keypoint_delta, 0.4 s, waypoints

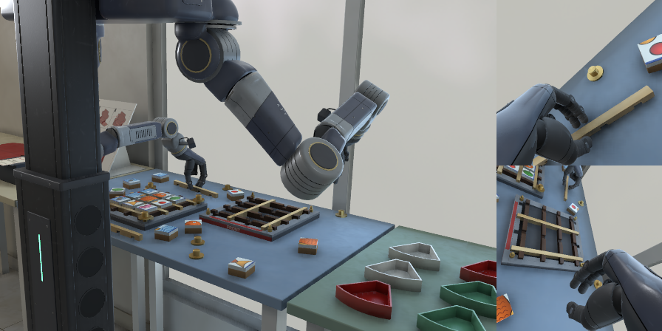R 217 318 1251, 0 100 0, -40 0 92, 18, tips 15 30 124, 24 64 126, 7 64 125, -10 40 66, -22 39 60. L -172 470 1690, 0 100 0, -70 0 -71, 18, tips 15 -30 124, 23 -63 125, 7 -64 125, -10 -40 66, -22 -39 59. Base. Camera 491, 1 23 97, 100 -2 0

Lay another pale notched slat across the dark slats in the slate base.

R500500500501500496498500504t500501500i500500500m500500500r500500500l500500500 L500503500504499504495499495t500495500i501504500m500505500r500500500l501500499 B500500500
